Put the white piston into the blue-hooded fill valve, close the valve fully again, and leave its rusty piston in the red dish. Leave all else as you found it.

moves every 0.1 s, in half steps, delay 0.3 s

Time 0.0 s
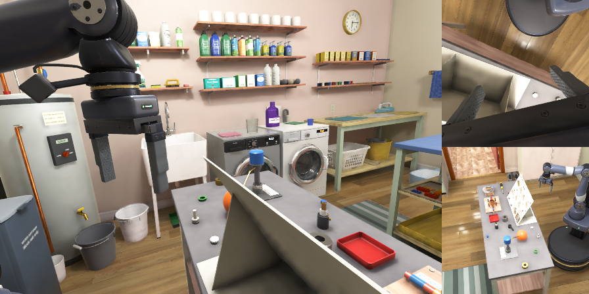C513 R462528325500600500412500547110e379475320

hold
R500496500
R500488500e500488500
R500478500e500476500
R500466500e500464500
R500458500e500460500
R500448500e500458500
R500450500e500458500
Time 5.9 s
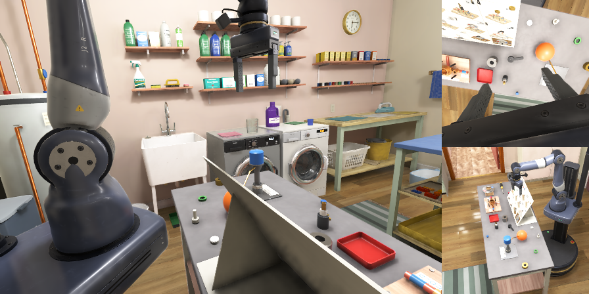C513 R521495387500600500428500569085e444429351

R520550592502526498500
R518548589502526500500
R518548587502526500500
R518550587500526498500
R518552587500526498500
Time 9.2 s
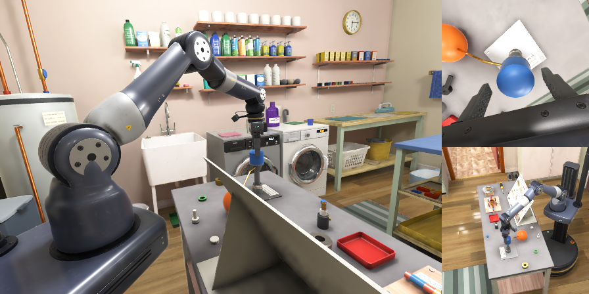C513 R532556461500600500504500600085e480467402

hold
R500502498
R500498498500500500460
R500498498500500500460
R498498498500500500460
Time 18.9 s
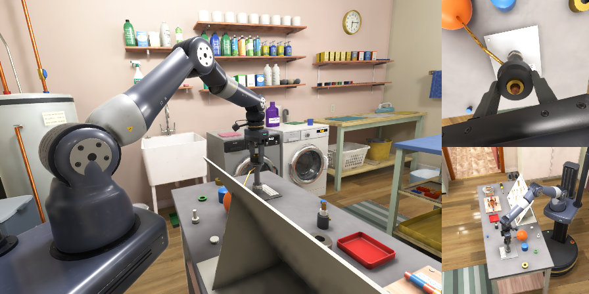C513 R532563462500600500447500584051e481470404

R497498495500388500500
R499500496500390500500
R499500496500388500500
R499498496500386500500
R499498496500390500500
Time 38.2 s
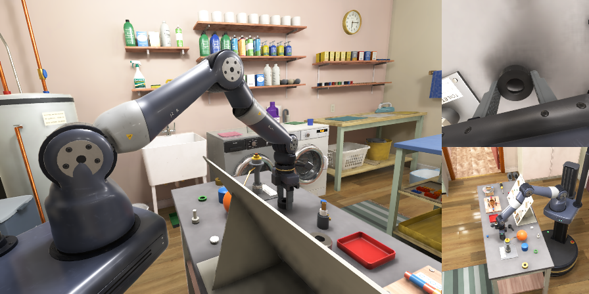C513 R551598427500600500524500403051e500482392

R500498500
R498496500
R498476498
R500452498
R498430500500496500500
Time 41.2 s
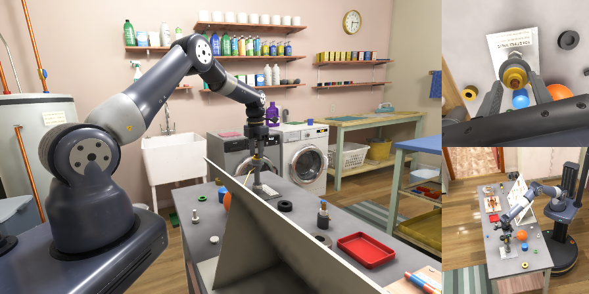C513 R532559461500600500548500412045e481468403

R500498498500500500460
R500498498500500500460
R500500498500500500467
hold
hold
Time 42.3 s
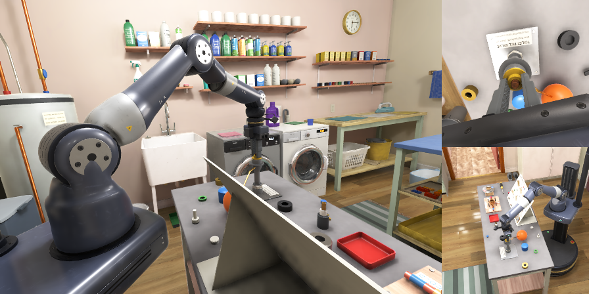C513 R532558461500600500548500412022e481468403

R494448499
R471466504500496500500
R444492511500490500500
R425524514500488500500
R417546515500490500500
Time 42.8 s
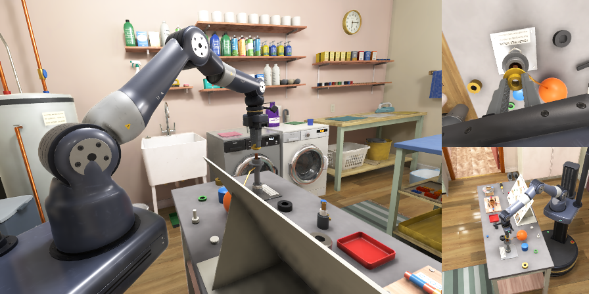C513 R531547462500600500549500413022e479464401

R419556515500490500500
R421562514500488500500
R426568512502488500500
R430570513502490500500
R434574511500490500500
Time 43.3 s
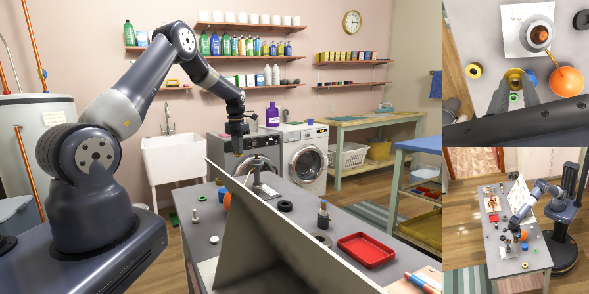C513 R511557466500600499557499418022e470460403

R440576510500490500500
R448580509500490502500
R457580506502488500500
R473568502502488500500
R486550500500490500500
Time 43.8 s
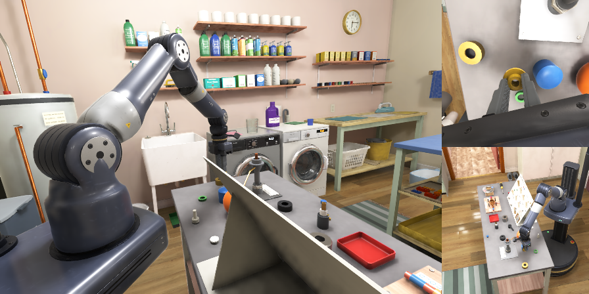C513 R493577469500600500565499424022e464464411

R496526499500494500500
hold
hold
hold
R498516498
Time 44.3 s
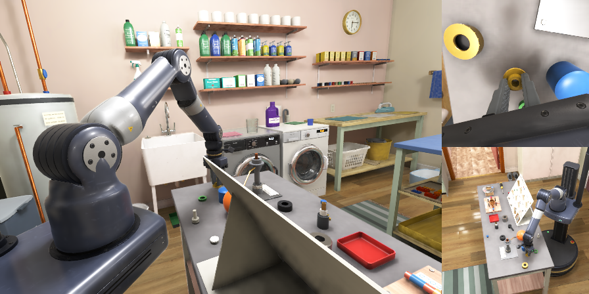C513 R488591471500600500571500430022e463473417

R498532498
R500532498
R500520498502500500515
R500508498
hold
hold
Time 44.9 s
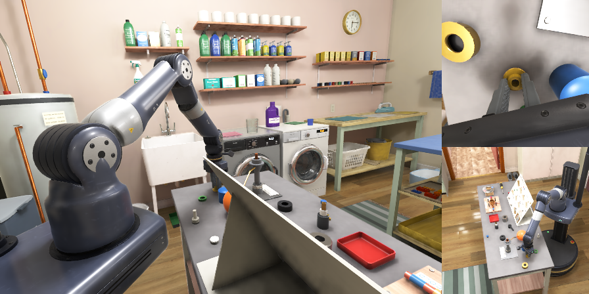C513 R488597470500600499571500430022e464476419

R500496498
R500484498
R500468498
R502444498500504500500
R506424497500510500496
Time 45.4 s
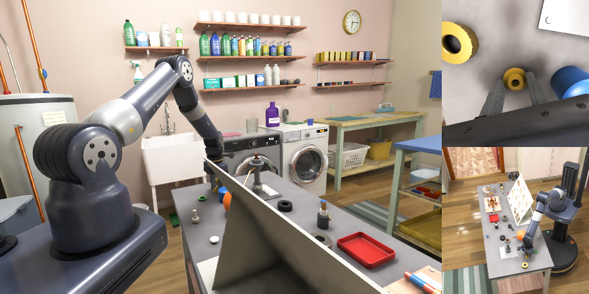C513 R488597470500600500571500430037e464477419

R517406496500512500500
R527402494500512500500
R540406491500510500500
R550412489498510500500
R565420485498512500500
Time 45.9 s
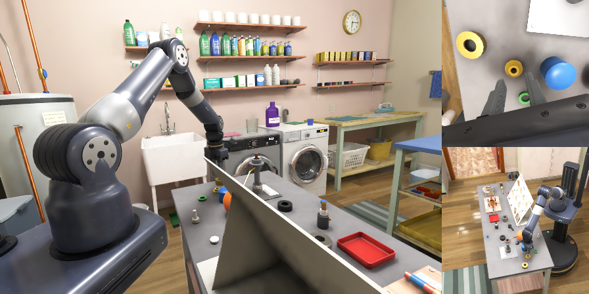C513 R490579470500600501566500425033e463467413

R575430482500512500500
R586442479500510500500
R590454478500510500500
R592468478500510500500
R592476478500512500500
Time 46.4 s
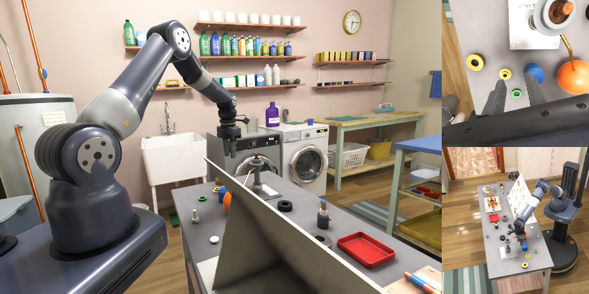C513 R507557467500600500558500419033e466459404

R575486482500512500500
R556492487500510500500
R529496492
hold
hold
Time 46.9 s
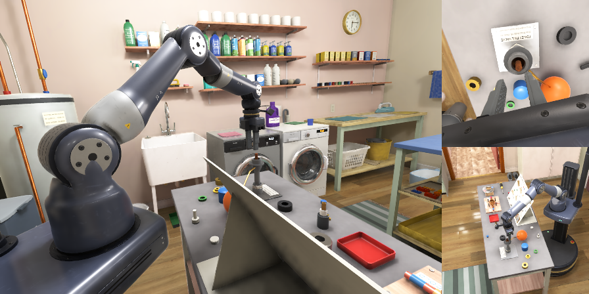C513 R529550462500600500550500413033e477464401

hold
hold
hold
R498526498
R498548498
R498548498
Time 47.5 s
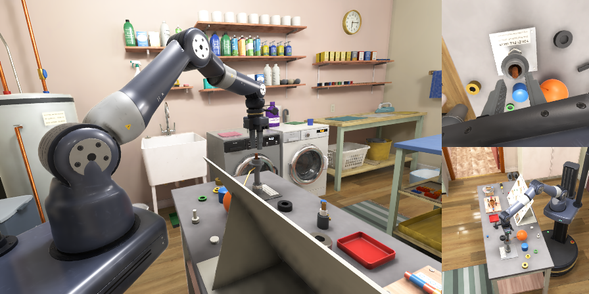C513 R532550461500600500549500413033e479465401

R500530498
R498514498
hold
hold
R500498498500502500467
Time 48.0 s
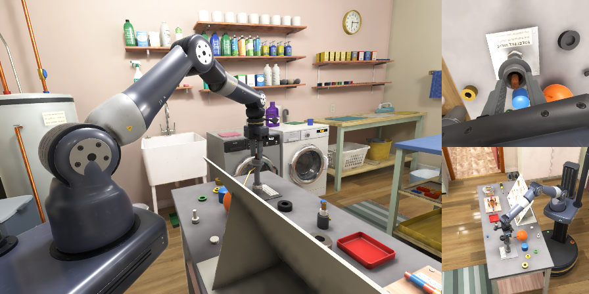C513 R532560461500600500549500413033e481469403

hold
hold
hold
hold
hold
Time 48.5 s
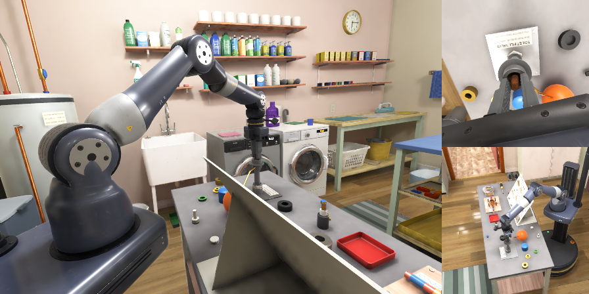C513 R532560461500600500548500412015e481469403

R498496498
R498490498
R498478498
R500464498
R500454500
R500444500
R503434494
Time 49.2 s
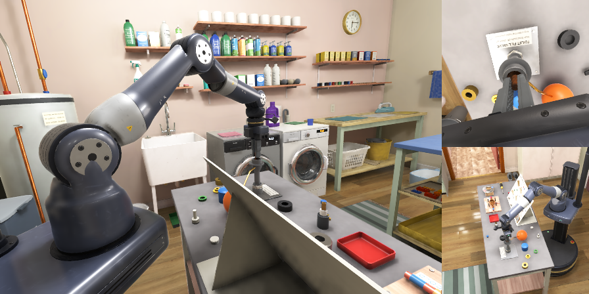C513 R532558461500600500548500412010e481468403

R515456466500508500500
R533492436500514500500
R546510417500518500500
R549514410500520500500
R549516406500520500500
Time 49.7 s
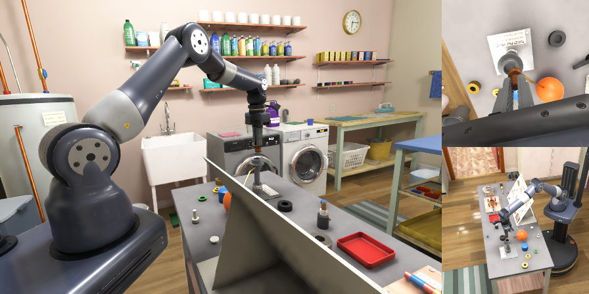C513 R534546457500600500545500410010e479463399

R549520406500518500500
R549520406500518500500
R549520408500518500500
R549522408498518500500
R547526407498518500500
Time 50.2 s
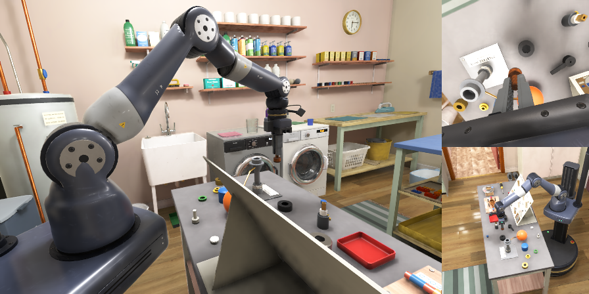C513 R548551433500600501528501404010e486459388

R547528409500518498500
R549528408500520498500
R549530408500520500500
R548530412500518500500
R546534413498518500500
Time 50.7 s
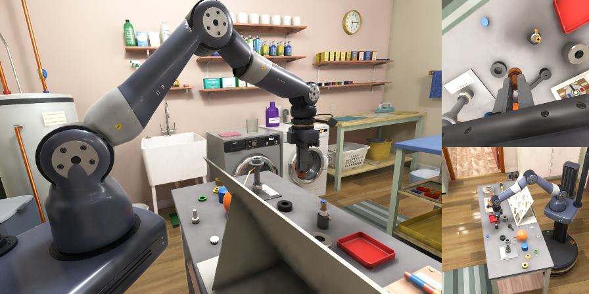C513 R562558408500600501511501401010e494461377

R546536411498518498500
R546540411500520498500
R544544417500520500500
R541552421500518500500
R535556432500518500500
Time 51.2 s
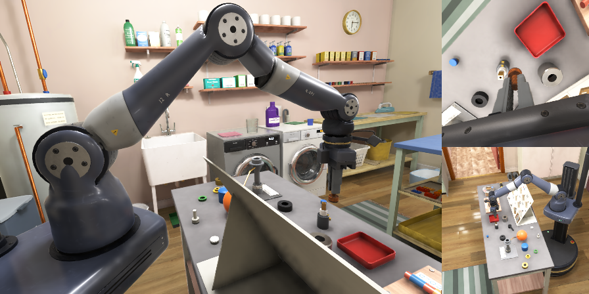C513 R575567384500600500493500400010e503468366

R525554449498518498500
R512546471498516498500
R503526490500512500500
R500506498500504500500
R498498500
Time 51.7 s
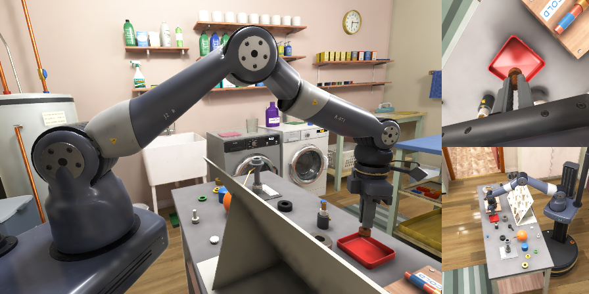C513 R585582367500600500476500403010e513480357

hold
R498500500
R498514502
R498530502
R498534502
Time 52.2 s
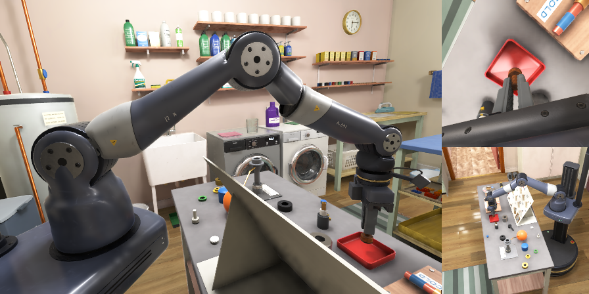C513 R586584366500600500473500404010e514483357

R498530500
R498522500
R498514500500500500515
hold
R498504500
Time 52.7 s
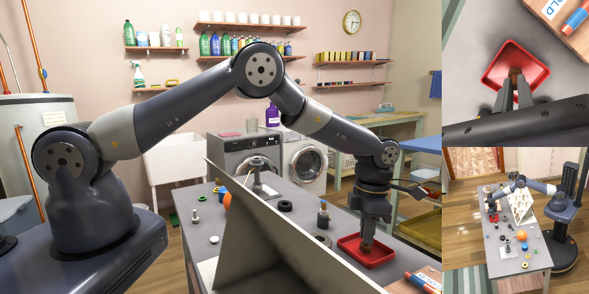C513 R586592366500600500473500404010e516487357

hold
R498494500
R498474500
R494450501
R477436509500492498500
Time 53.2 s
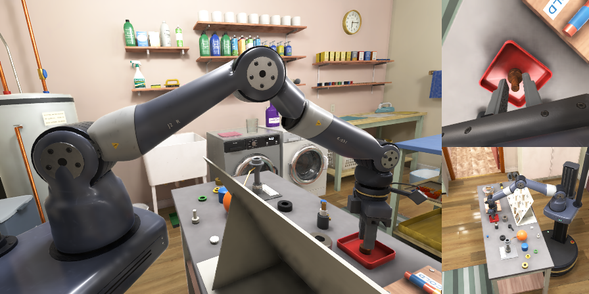C513 R586593366500600500473500404025e516489357

R455434518500484500508
R429444529500480500500
R410454536500480500500
R402464539500480500500
R400470541500480500500
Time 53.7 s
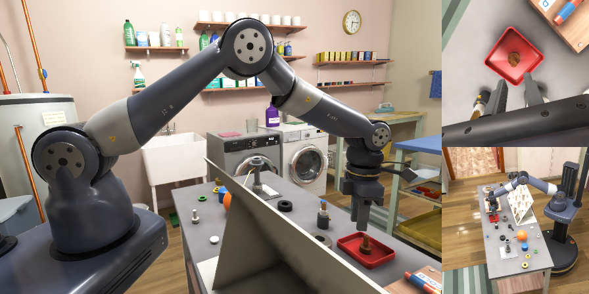C513 R579580369500600500480500402033e511477358

R398478541500480502500
R400482541500482502500
R398484541500480502500
R400488541502480500500
R400490541502482500500
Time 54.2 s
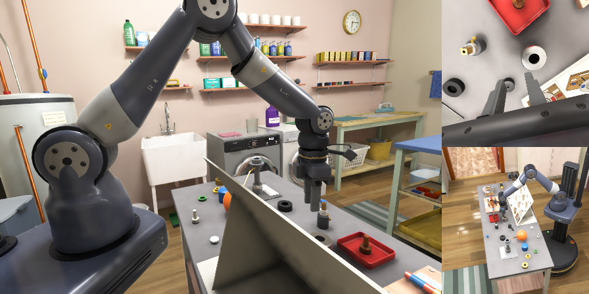C513 R552572380500600500499500400033e496457363

R398492541500480502500
R398494541500480502500
R397498543500480500500
R398500541500482500500
R398502541500480502500
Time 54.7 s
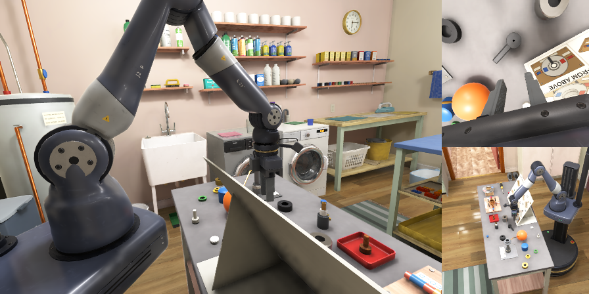C513 R525569391500600500518500402033e480445368

R402504541502480502500
R400508541502480500500
R400514539500482500500
R400518541500480502500
R406526540502480502500
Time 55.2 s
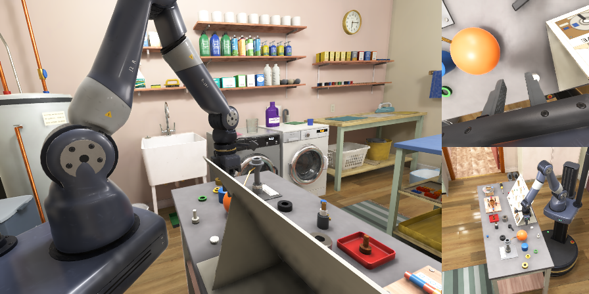C513 R497570402500600500536500407033e466440374

R415536535502480500500
R438542524500482500500
R462542515500482502500
R485526506
R498508502502496500500
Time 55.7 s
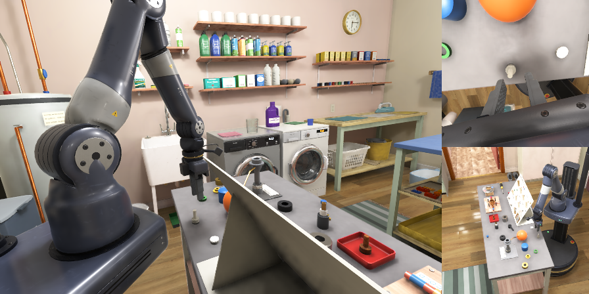C513 R472578412501600500552500415033e456440384

hold
hold
hold
hold
hold
R502500500
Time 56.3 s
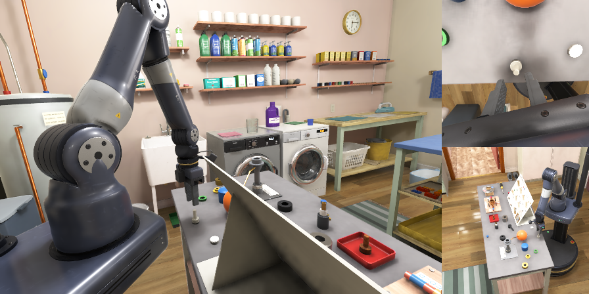C513 R469582413500600500558500419033e456444391

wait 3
R502526498500502500500
R504552499
R504550499
R502530498
R500516498
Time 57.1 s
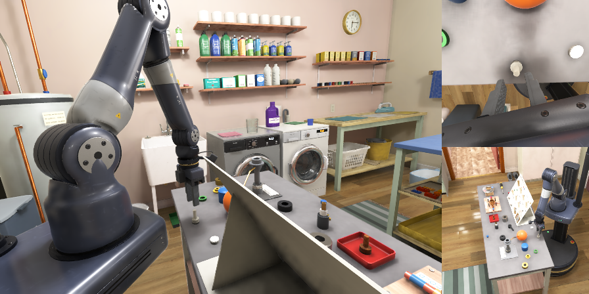C513 R470584413500600500557500418033e458445392

R500510498
hold
hold
R500500500500500500467
hold
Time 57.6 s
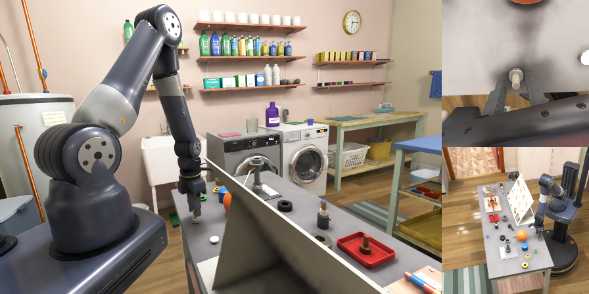C513 R470593413500600500557500418033e462452399

hold
hold
hold
hold
R498496498
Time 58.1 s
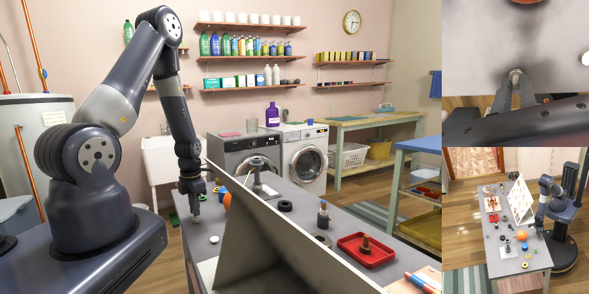C513 R470593413500600500557500418012e462452399

R498478498
R502456500
R511438506500502500500
R520428513
R537424527500504500500
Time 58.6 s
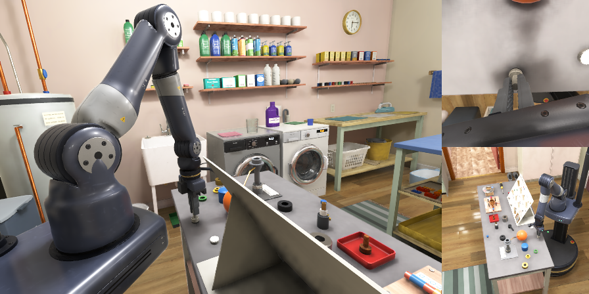C513 R470591413500600500557500418010e461451398

R551428541
R562436549500502500500
R570444552500504500500
R574452552
R575456555500502500500
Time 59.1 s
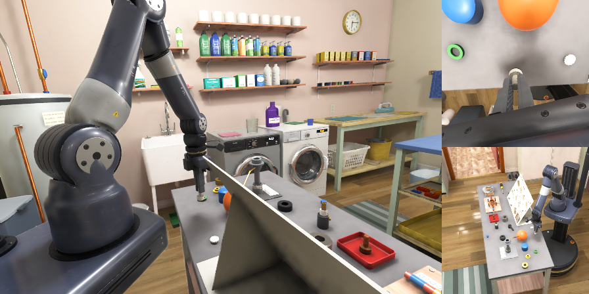C513 R477573419500600500555500417010e456441385

R575460557500504500500
R575464559
R577466559
R577470557500504500500
R579472559
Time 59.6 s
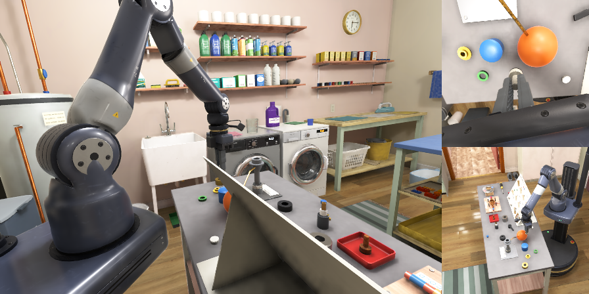C513 R497559434500600500553500415010e461443386

R579476559502502498500
R579480559502502498500
R573484556500504498500
R559494544500504498500
R542500532
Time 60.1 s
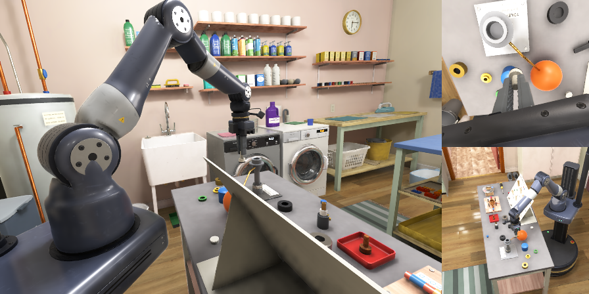C513 R518551451500600500551500414010e471453394

R522502515502502500500
R508500503
R500498498
hold
hold
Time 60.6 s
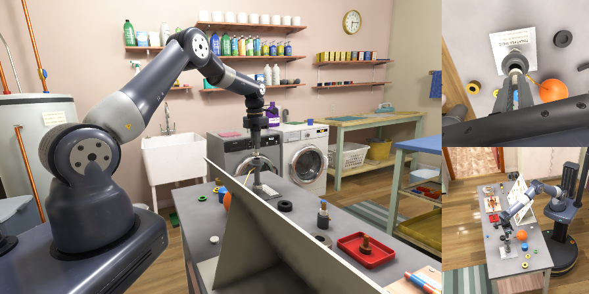C513 R532550462500600500548500412010e479465401

hold
hold
R498498498
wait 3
R498506500
R500514500
R500520498
R500522498
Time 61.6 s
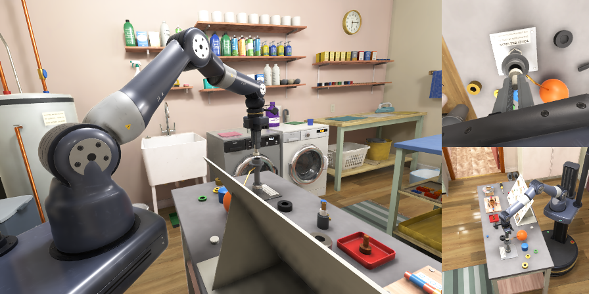C513 R532550461500600500548500412010e479465401

R498522498
R498524498
R498526498
R498524498
R498528498
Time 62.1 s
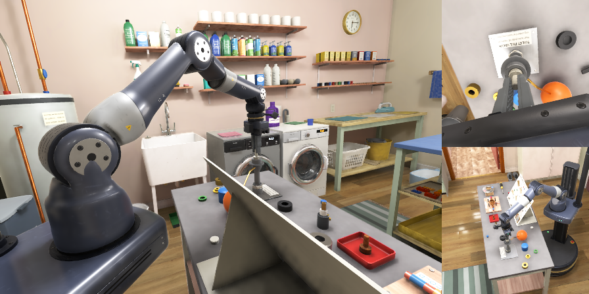C513 R532555462500600500548500412010e480467402

R498530498
R496528497
hold
hold
R498516498
